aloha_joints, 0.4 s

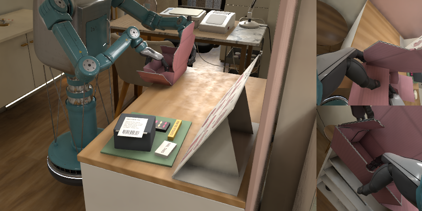R joints 49 19 -62 116 8 -93 55, 480 -31 833, 10 -2 -99, 98 19 9, 71, tips 15 3 125, 20 90 126, 5 89 125. L joints 50 36 -40 90 83 -57 81, 572 90 903, -12 -97 -22, -73 -6 68, 71, tips 14 -6 124, 21 -89 125, 4 -97 125. Torso joints 249. Base. Camera 1072 -1476 1486, -33 82 -47, 93 38 1
[0.878, 0.630, -0.698, 1.573, 1.442, -0.990, 1.417, 0.74, 0.014, -0.006, 0.124, 0.021, -0.089, 0.125, 0.004, -0.097, 0.125, 0.859, 0.329, -1.086, 2.027, 0.147, -1.619, 0.966, 0.74, 0.015, 0.003, 0.125, 0.020, 0.090, 0.126, 0.005, 0.089, 0.125, 0.249, 0.000, 0.000, 0.000]

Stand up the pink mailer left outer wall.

[0.837, 0.641, -0.813, 1.866, 0.786, -0.994, 1.978, 0.69, 0.016, -0.009, 0.125, 0.021, -0.089, 0.125, 0.004, -0.091, 0.125, 0.857, 0.322, -1.089, 1.987, 0.170, -1.621, 0.956, 0.53, 0.015, 0.010, 0.125, 0.021, 0.086, 0.126, 0.004, 0.087, 0.125, 0.248, 0.000, 0.000, 0.000]
